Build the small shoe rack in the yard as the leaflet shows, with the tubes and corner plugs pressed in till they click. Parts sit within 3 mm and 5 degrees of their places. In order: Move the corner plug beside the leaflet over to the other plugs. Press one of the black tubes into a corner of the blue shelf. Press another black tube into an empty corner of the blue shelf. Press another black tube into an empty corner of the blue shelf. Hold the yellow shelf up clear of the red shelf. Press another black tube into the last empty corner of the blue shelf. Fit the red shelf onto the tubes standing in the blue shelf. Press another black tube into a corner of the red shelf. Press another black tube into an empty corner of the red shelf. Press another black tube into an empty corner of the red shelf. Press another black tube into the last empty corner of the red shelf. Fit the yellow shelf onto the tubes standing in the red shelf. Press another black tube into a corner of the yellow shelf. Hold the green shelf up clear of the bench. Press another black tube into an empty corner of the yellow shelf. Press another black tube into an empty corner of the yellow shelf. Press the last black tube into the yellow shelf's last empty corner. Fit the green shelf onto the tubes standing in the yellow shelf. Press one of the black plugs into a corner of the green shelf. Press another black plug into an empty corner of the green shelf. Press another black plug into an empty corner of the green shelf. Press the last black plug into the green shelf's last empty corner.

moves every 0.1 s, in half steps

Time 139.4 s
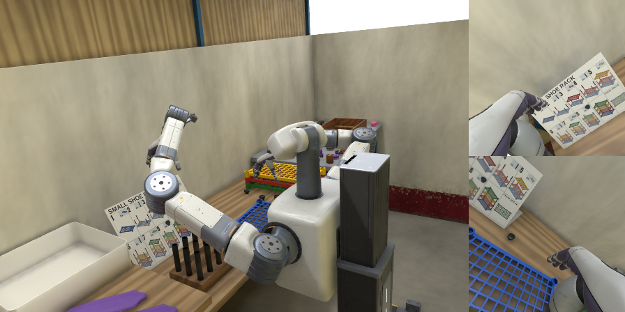C517 R523651642500600500419500558096t515488623i521606624m504606625r487607622l472604602e623609609 L427604574500600500581500442096t515512623i521394624m504394625r487393622l472396602e442595487

hold
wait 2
R500502500e502496501 Le497496498
Re502492501 L500502500
Re501490503 Le491492495
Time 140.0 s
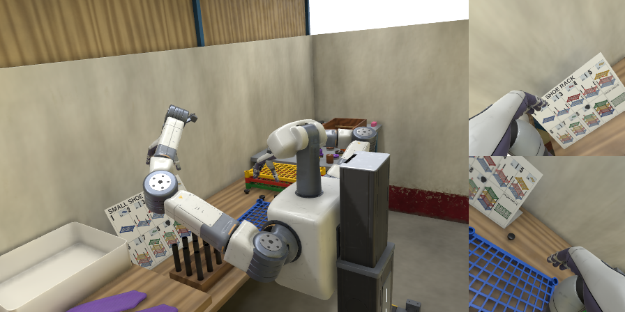C517 R523651642500600500419500558096t515488623i521606624m504606625r487607622l472604602e623608609 L427604574500600500581500442096t515512623i521394624m504394625r487393622l472396602e441594487

Re501490503 Le491492495
Re501486503 Le490490494
Re501482503 Le490488494
Re501478503 Le488486493
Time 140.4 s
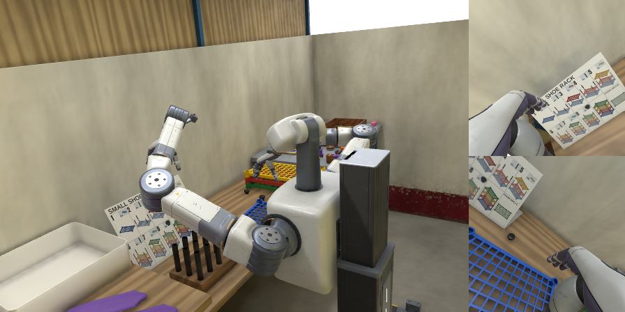C517 R523651642500600500419500558096t515488623i521606624m504606625r487607622l472604602e623605610 L428604575500600500581500442096t515512623i521394624m504394625r487393622l472396602e439592486

Re501476503 Le488484493
Re501470503 Le486482492
R500502500e501468503 Le486482492
Re501466503 Le486480492
